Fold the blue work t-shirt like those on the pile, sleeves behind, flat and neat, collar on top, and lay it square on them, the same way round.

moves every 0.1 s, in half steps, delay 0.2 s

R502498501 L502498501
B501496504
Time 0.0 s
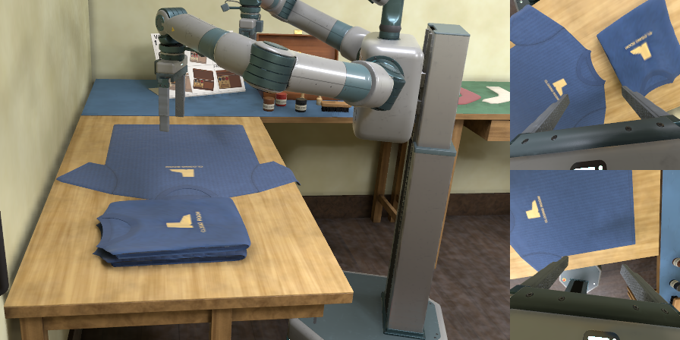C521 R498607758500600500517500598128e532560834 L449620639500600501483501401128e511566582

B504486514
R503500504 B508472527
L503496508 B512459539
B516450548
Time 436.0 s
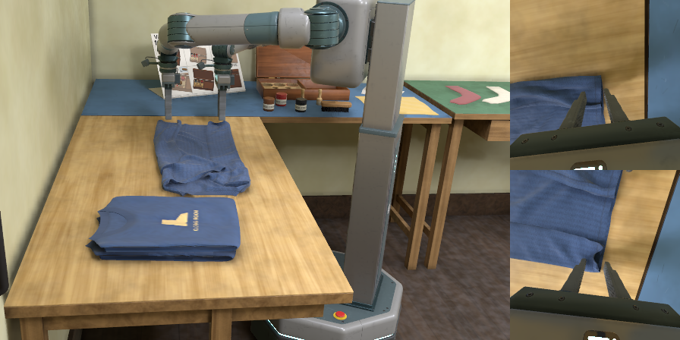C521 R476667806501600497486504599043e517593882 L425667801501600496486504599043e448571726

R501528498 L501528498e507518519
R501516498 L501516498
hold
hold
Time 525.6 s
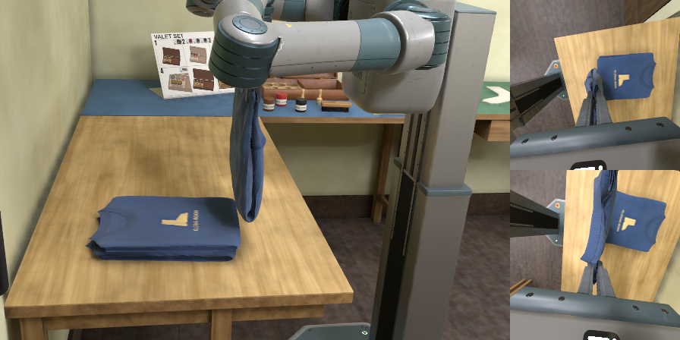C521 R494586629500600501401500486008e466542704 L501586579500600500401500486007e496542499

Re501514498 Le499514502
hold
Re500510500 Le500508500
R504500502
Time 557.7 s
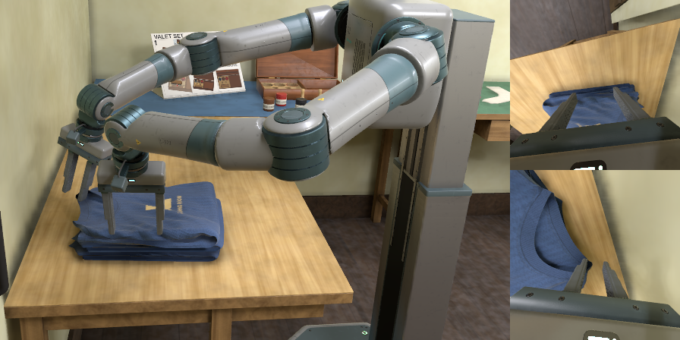C521 R390659601471595512412469536038e467574654 L442648536498595531400500492089e519573476

R497468512499500497505
R501466512496500494500
R505468513495500491506
R507468514494500489500
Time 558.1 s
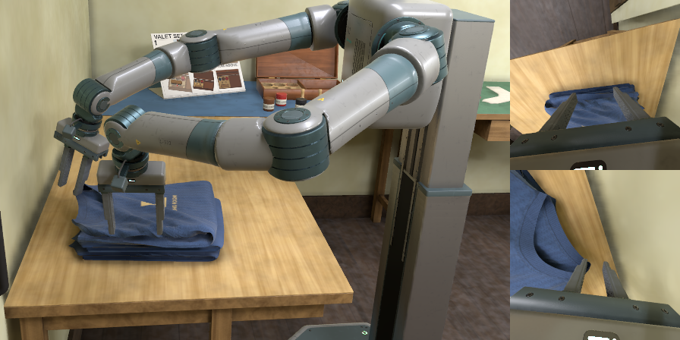C521 R387655603471595512412468536039e466572654 L442648536498595531400500492089e519573476

R510468516494500489500
R515468516494500489500
R517470517496500489504
R517474515496500489500
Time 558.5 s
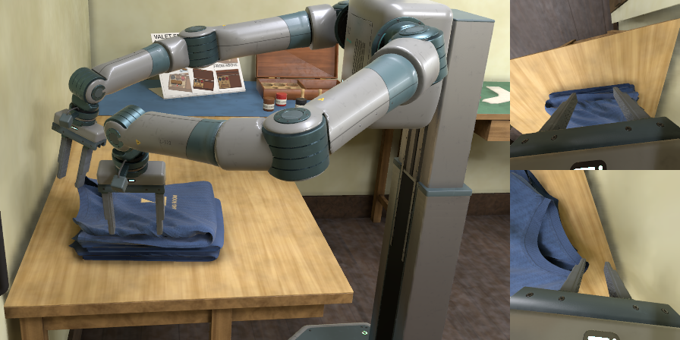C521 R388650605476597510410474536045e466570656 L442648536498595531400500492089e519573476

R517478515497500492500
R517482510496500494500
R515486509498500495500
hold
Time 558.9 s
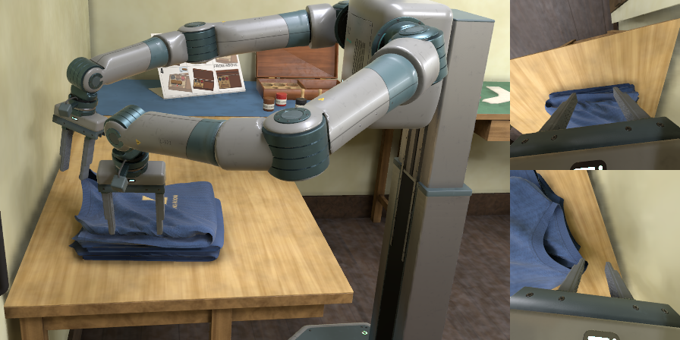C521 R390646607482598507409480537049e465567660 L442648536498595531400500492089e519573476

hold
hold
hold
hold
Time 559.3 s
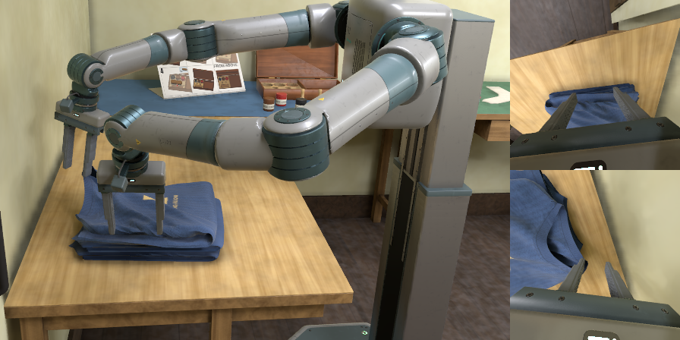C521 R391645608484598507409483537049e464567662 L442648536498595531400500492089e519573476

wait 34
R502500501
R503502499
R502508496
R501512494
R502516492
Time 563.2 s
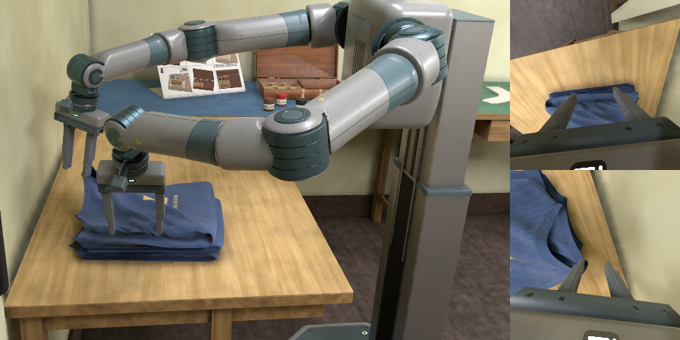C521 R391645607484599507409483537049e464567661 L442648536498595531400500492089e519573476

R502520490
R503522488
R502524490
R502522490
